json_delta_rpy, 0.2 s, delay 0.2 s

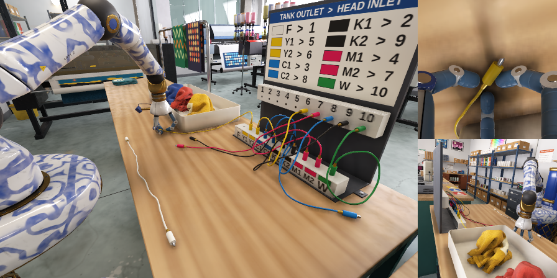R 493 364 819, 0 0 -100, 71 70 0, 22, tips 0 -19 132, 17 10 132, -16 10 132. Base. Camera 285 -487 1190, 41 80 -44, 88 -47 -3

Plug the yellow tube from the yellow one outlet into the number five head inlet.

{"arm": {"grip": 0.10, "thumb": {"thumb_x": 0.0, "thumb_y": -2.7, "thumb_z": 0.0}, "index": {"index_x": 2.4, "index_y": 1.8, "index_z": 0.1}, "middle": {"middle_x": 3.5, "middle_y": -1.8, "middle_z": 0.0}}}
